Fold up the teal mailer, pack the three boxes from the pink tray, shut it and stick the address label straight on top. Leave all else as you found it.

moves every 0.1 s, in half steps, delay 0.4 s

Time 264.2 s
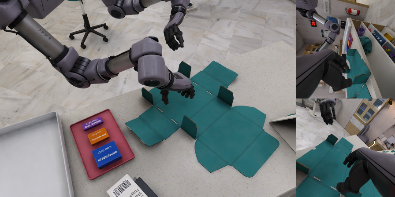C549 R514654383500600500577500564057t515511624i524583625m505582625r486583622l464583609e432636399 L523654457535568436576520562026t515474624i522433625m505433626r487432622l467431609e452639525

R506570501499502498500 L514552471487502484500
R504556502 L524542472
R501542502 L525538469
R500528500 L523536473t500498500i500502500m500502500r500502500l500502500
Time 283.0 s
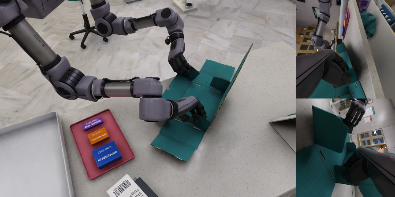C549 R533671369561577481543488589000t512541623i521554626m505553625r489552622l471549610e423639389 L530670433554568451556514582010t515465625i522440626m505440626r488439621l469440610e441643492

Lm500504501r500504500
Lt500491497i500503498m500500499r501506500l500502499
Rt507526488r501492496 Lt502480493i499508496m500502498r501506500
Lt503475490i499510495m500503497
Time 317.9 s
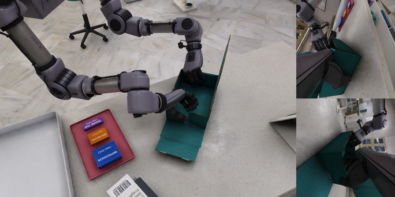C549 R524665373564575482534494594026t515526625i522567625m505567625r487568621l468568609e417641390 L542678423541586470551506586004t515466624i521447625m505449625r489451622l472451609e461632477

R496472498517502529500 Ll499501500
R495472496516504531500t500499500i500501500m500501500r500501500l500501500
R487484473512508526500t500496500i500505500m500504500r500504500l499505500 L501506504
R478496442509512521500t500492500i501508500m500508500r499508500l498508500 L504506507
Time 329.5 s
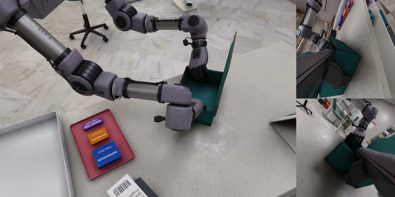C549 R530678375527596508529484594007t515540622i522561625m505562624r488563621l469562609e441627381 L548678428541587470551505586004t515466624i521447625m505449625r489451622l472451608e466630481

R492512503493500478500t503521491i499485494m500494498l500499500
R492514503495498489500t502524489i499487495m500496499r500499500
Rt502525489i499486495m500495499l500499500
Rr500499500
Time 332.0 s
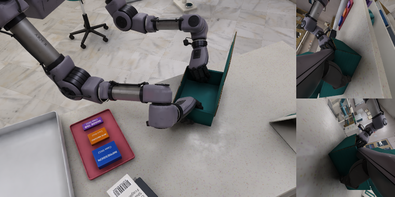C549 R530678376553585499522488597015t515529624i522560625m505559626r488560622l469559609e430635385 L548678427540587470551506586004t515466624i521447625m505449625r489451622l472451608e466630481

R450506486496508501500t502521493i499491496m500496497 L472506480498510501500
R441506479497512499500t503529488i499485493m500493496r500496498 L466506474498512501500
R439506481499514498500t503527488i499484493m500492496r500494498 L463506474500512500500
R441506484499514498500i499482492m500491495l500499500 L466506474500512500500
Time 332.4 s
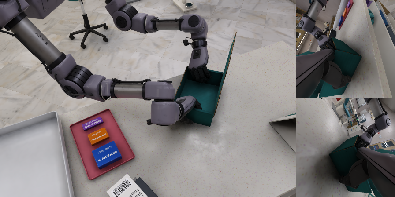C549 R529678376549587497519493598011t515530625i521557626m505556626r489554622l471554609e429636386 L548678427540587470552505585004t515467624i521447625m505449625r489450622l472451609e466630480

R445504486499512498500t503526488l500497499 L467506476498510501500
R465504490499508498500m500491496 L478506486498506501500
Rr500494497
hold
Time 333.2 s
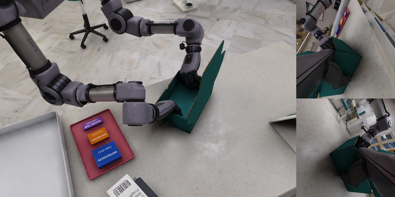C549 R511678371549587489532494594004t516537623i521556625m505555625r489553622l471552609e411642386 L538678419536586465563505577004t515467624i521447625m505449625r489450622l471451609e462630475

Lt500500499
Rt500499500m500501500r500501500l500501500 Lt500500499i500499500m500499500r500499500l500499500
Ri500500499r500501500l500501500 Lt500501500i500498500r500499500l500499500
Rt500497500i500502500m500503500r500503500l499503500 Lt500502500i500496500m500497500r500497500l499497500
Rt499493500i501507500m500508500r499508500l498507500 Lt500505501i501490501m500492500r499493500l498491500
Rt499489501i501511500m500511500r499510499l498512500 Lt500507501i501485501m500489500r499486500l497488501
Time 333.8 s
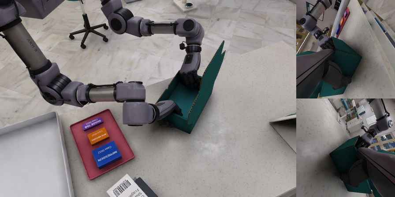C549 R511678371549587489532494595007t516535623i521558625m505556625r489554622l471553609e411642386 L538678419536586465563506578007t515469624i521447625m505448625r489449622l471450609e462630475

R496506498t500492501m500509500 Lt500507500i502481500m500488500l497485501
Rt500496501i500504500r499508500l498507500 Lt500503500i502484500m500491500r499492500l498490500
Rm500502500l499505500 Li501488500r499494500l499493500
Lt500499500
R497504499 Li500498501
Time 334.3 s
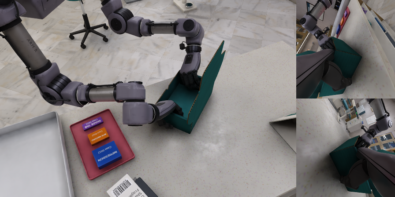C549 R512678371549587489532494594022t515528624i522565625m505564625r488562622l469561609e410642386 L538678419536586465563506578020t515474624i522439625m505440625r488441622l469441609e462630475

R497500499500500500500l500501500 L497500499501500502500i500501501
R497486499503504505500 L499484498502496506500i500502501
R500466500507510507500 L499464496502490511500i500503501
R504434499512516514500 L502432496505484518500i499505500
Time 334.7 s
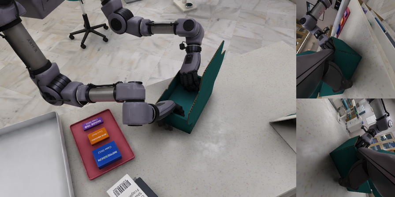C549 R511678371549587489532494594030t515524625i522569625m505569625r487570622l467569609e410642386 L538678419536586465563506578035t515477624i523423624m505431625r487430622l467430610e462630475

R503414498516518523500 L503412501511482527500i500505500
R493412497518522524500 L499412510511478527500i500504500
R481420496519526521500 L493422519508474526500i500502500
R466430496518528519500 L483432526506472527500
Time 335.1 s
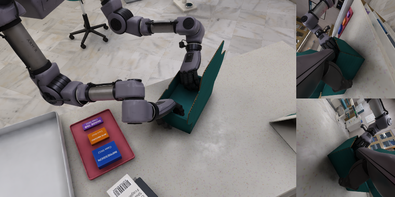C549 R511673371544589490538492592030t515524625i522569625m505569625r487570622l467570609e412642385 L537673419532589468558508581033t515476624i523426626m505431625r487430622l467430610e462629473

R466438496517526518500 L483438528507474524500
R482460498511516509500 L493460519503484515500
hold
hold
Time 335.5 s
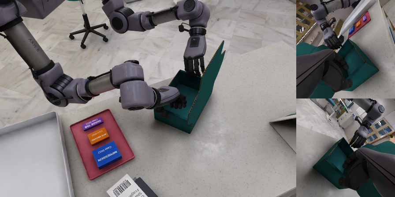C549 R508655371528596496555488583030t515524625i522569625m505569625r487570622l467570609e415640380 L536655422519596478541513590031t515476624i523430626m505431625r487430622l467430610e464627472

hold
hold
hold
R502500499 L502498499
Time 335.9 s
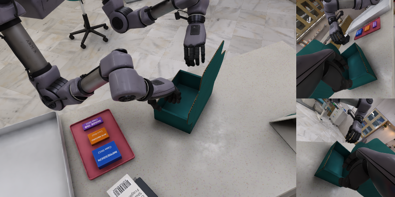C549 R504648370522598499563486576030t515524625i522569625m505569625r487570622l467570609e414640378 L534648425512597481530514594031t515476624i522430626m505431625r487430622l467430610e465628472

R501500497 L503498498
hold
hold
R500500500
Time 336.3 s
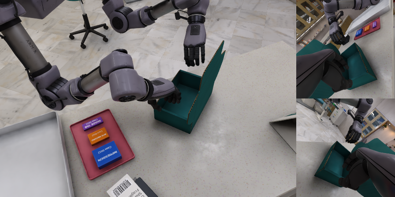C549 R504648370522598499563486576030t515524625i522569625m505569625r487570622l467570609e414640378 L534648425512597481531514594031t515476624i522430626m505431625r487430622l467430610e465627472

hold
R482500495501502504500t500497500i500503500m500503500r500503500l499503500
R442500486501508509500t500494500i501507500m500506500r499506500l499506500
R411502478502514513500t500491500i501509500m500509500r499509500l498509500
R399504474503516515500t500490500i501510500m500511500r499510500l498510500
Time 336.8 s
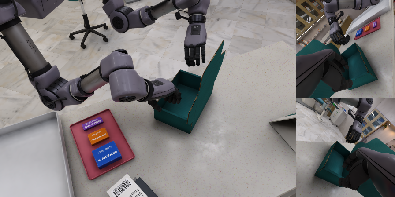C549 R504648370522598499563486576030t515524625i522569625m505569625r487570622l467570609e414640378 L534648425512597481531514594031t515476624i522430626m505431625r487430622l467430610e465627472

R401504474503516515500t500489500i501510500m500511500r499510500
R404502475503514515500t500489500i501511500m500511500r499511500l498509500
R405502477503514515500t500489500i501511500m500511500r499511500l498508499
R412502477503514512500t500489500i501511500m500511500r499511500l498508498
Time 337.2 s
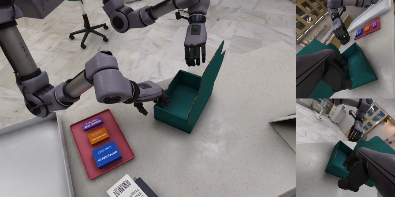C549 R491648367515599499569490571045t515517625i523577625m505577626r487577622l465578609e404640371 L534648425512597481531514594031t515476624i522430626m505431625r487430622l467430610e465627472

R423502482503512512500t500490500i501509500m500509500r499509500l498508497
R452500489l498507497
R483500497l499504498
hold
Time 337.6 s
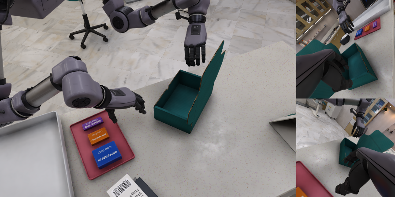C549 R467649361504600499578498562077t515501625i525593625m505593626r485593622l463589609e370623345 L534648425512597481531514594031t515476624i522430626m505431625r487430622l467430610e465627472

hold
B500500499
B496503490
B491509473
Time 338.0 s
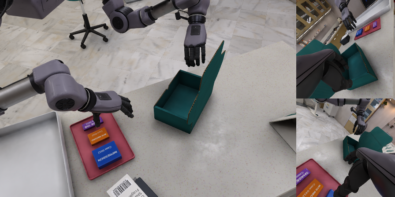C549 R461649360500600500580500560088t515495625i525598625m505598626r485598622l462594607e362608335 L535648425512597481531514594031t515476624i522430626m505431625r487430622l467430610e465627472

B486515458
B484517452
B485515458
B491509475
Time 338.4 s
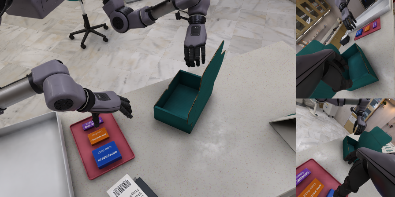C549 R457648359500600500582500557088t515495625i525598625m505598626r485599622l462594607e357608338 L533648422512597481534514593031t515476624i522430626m505431625r487430622l467430610e465627472

hold
hold
hold
hold
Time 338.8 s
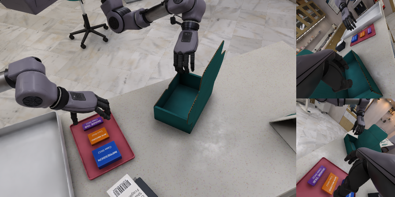C549 R441649361500600500588500547089t515495625i525598625m505598626r485599622l462594607e340608351 L523648415509598480545514588031t515476624i522430626m505431625r487430622l467430610e462627471

hold
hold
hold
R500526500
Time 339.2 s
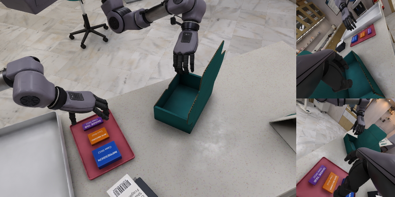C549 R442649361500600500588500547089t515495625i525598625m505598626r485599622l462594607e340609351 L524648414509597480544514588031t515476624i522430626m505431625r487430622l467430610e462627471

R500554500
R501564502
R501558502
R500536500
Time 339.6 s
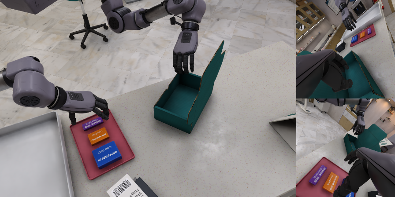C549 R442649361500600500588500547089t515495625i525598625m505598626r485599622l462594607e340609351 L524648414509597480544514588031t515476624i522430626m505431625r487430622l467430610e462627471

hold
hold
hold
R498540497i500498500m500499500r500499500l500501500
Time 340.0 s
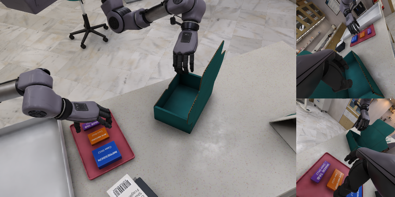C549 R442662361500600500588500547089t515495625i525598625m505598626r485599622l462594607e343624365 L524648414509598480544514588031t515476624i522430626m505431625r487430622l467430610e462627471

R496578493500498500500t500501500m500500499r500498500
R497580499t500507501i500496501m500498500
R500556500t500501500i500500501m500499500
R499528498t500503500i500498500m500498500
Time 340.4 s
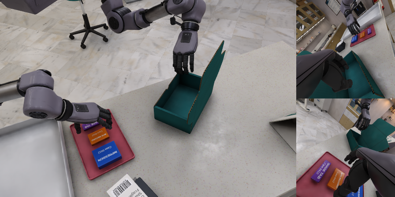C549 R442663361500600500588500547088t515495625i525598625m505598626r485599622l462594607e343624365 L524648414509597480544514588031t515476624i522430626m505431625r487430622l467430610e462627471

R499510498t500497499i500501499m500500499l500501500
Rt500501500i500501500m500499500
Rt500499500i500500499m500498501r500499500
Rt500503500i500495500m500494501r500496500l501497501
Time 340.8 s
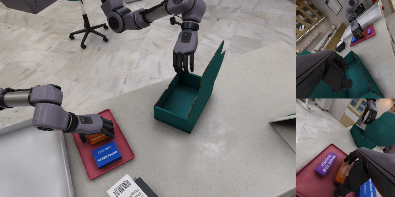C549 R441678360500600500588500548083t515498625i525596626m505597625r485597622l462595607e346631375 L524648414509597480544514588031t515476624i522430626m505431625r487430622l467430610e462627471

Rt500506499i499492499m500491500r501492500l501495502
Rt500509500i499491500m500489500r501490500l501493502
Rt500510500i499494500m500489500r501490500l501495501
Rt500501500i499494500m500495500r500496500l501495500
Rt500504500i500498500m500501500r500501500l501495500
